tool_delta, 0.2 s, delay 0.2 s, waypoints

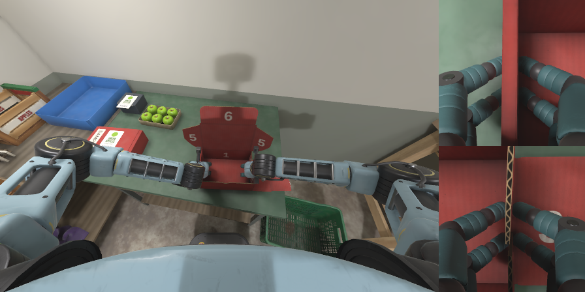R 142 617 290, 1 94 35, 100 1 -4, 1, tips 19 -10 128, 19 8 128, -19 8 127, -19 -9 127. L -87 609 310, -2 83 56, 100 6 -5, 4, tips 19 11 127, 19 -9 127, -19 -8 127, -19 12 127. Base. Head 0 55. Camera 640, 0 82 58, 100 0 0

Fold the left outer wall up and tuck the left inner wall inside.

R508504467501500500520t500490501i500514501m500512502r500490502 L498500506500502500496t500487494i500522488m500520489r500478488 B500500500
